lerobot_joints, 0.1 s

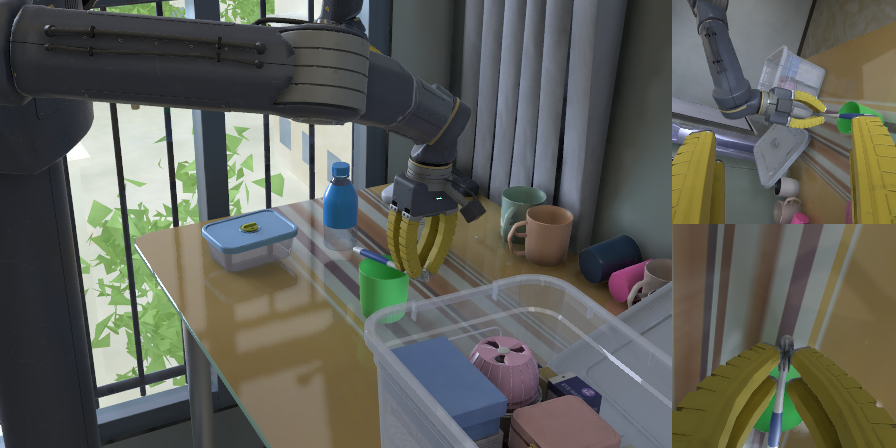R joints 88 -3 -118 70 124 -81 143, 587 87 116, -7 -6 -100, -75 -66 10, 8. L joints 111 19 142 107 20 139 61, 457 351 312, 23 -95 -19, -50 6 -87, 101. Camera 622 -1170 809, -11 89 -44, 99 13 1
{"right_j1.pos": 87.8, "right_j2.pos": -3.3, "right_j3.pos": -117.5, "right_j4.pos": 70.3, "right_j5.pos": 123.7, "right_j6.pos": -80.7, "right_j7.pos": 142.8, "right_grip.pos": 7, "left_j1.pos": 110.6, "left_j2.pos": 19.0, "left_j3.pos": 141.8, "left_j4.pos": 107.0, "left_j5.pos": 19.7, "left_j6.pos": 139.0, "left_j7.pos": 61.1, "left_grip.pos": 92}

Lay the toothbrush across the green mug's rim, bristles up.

{"right_j1.pos": 87.5, "right_j2.pos": -3.4, "right_j3.pos": -117.6, "right_j4.pos": 70.1, "right_j5.pos": 123.5, "right_j6.pos": -80.6, "right_j7.pos": 142.7, "right_grip.pos": 6, "left_j1.pos": 110.6, "left_j2.pos": 19.0, "left_j3.pos": 141.8, "left_j4.pos": 107.0, "left_j5.pos": 19.8, "left_j6.pos": 139.0, "left_j7.pos": 61.1, "left_grip.pos": 91}
